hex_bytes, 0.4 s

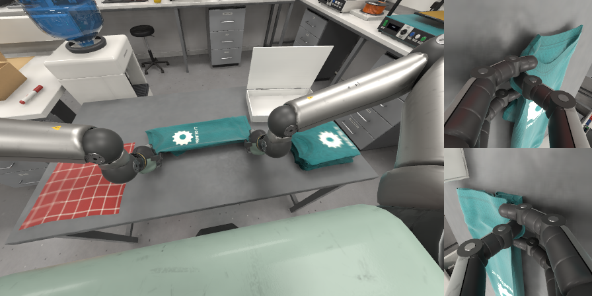R 126 511 391, -11 77 63, 14 64 -75, 0, tips 0 -4 142, 23 -11 140, 0 11 148, -23 -3 143. L -274 507 316, -11 77 63, -14 -64 75, 0, tips 0 4 144, 23 12 140, 0 -14 149, -23 0 144. Base. Head -10 55. Camera 1318, 0 82 57, 100 0 0

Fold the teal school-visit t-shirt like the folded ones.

8028207EF800800800FFF8008008008008008008008008008008008007F77E27F0800800800FFF800800800800800800800800800800800800800800800800800
